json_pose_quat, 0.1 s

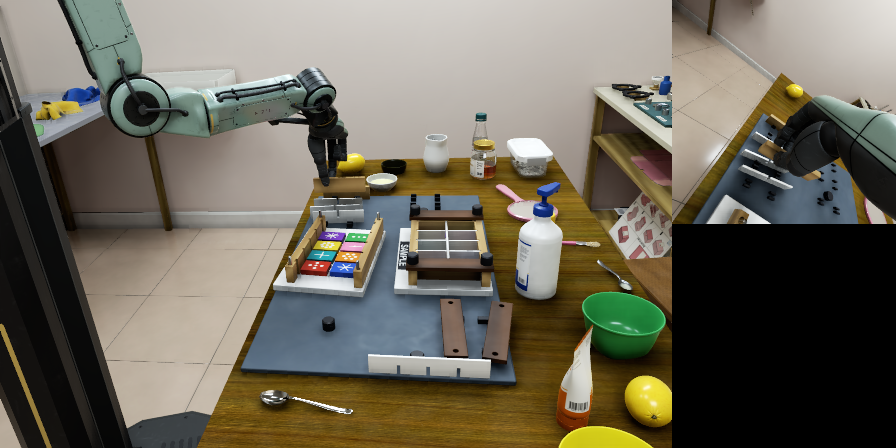R 485 255 121, 1 1 -100, 35 94 1, 5, tips 19 44 148, 30 68 150, 9 68 150, -14 50 70. Base. Camera 306 -961 577, 14 89 -43, 98 -19 -7
{"arm": {"position": [0.485, 0.255, 0.121], "rotation": [0.007, 0.180, 0.984, 0.004], "gripper": 0.005, "thumb": [0.019, 0.044, 0.148], "index": [0.030, 0.068, 0.150], "middle": [0.009, 0.068, 0.150], "ring": [-0.014, 0.050, 0.070]}, "base": [0.000, 0.000, 0.000]}

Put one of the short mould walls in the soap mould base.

{"arm": {"position": [0.469, 0.202, 0.123], "rotation": [0.007, 0.187, 0.982, 0.000], "gripper": 0.000, "thumb": [0.020, 0.056, 0.145], "index": [0.030, 0.062, 0.148], "middle": [0.008, 0.063, 0.148], "ring": [-0.014, 0.051, 0.068]}}
